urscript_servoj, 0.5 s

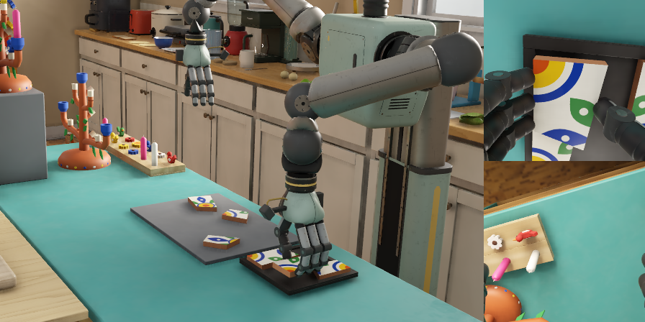R joints -32 134 43 121 -71 32 64, 449 -281 244, 0 0 -100, 0 100 0, 126, tips 0 -75 145, 23 74 147, 0 74 147, -23 74 147. L joints 117 67 -133 100 -72 6 -137, 474 464 52, 0 3 -100, 22 -98 -3, 48, tips 0 33 145, 23 -32 146, 0 -32 146, -23 -32 146. Torso joints 724. Base. Camera 1048 1583 599, -36 -89 -27, -93 36 3
servoj([-0.5530, 2.3418, 0.7471, 2.1049, -1.2376, 0.5526, 1.1140]) # right
rq_move(0) # right
set_thumb([0.000, -0.075, 0.145]) # right
set_index([0.023, 0.074, 0.147]) # right
set_middle([0.000, 0.074, 0.147]) # right
set_ring([-0.023, 0.074, 0.147]) # right
servoj([2.0481, 1.1704, -2.3242, 1.7537, -1.2500, 0.0996, -2.3905]) # left
rq_move(158) # left
set_thumb([0.000, 0.033, 0.145]) # left
set_index([0.023, -0.032, 0.146]) # left
set_middle([0.000, -0.032, 0.146]) # left
set_ring([-0.023, -0.032, 0.146]) # left
set_torso([0.724])
set_base([0.000, 0.000, 0.0000])

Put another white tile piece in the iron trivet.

servoj([2.0479, 1.1737, -2.3282, 1.7432, -1.2547, 0.1006, -2.4245]) # left
rq_move(188) # left
set_thumb([0.000, 0.023, 0.143]) # left
set_index([0.023, -0.026, 0.145]) # left
set_middle([0.000, -0.026, 0.145]) # left
set_ring([-0.023, -0.027, 0.146]) # left
set_base([0.000, 0.000, -0.0003])
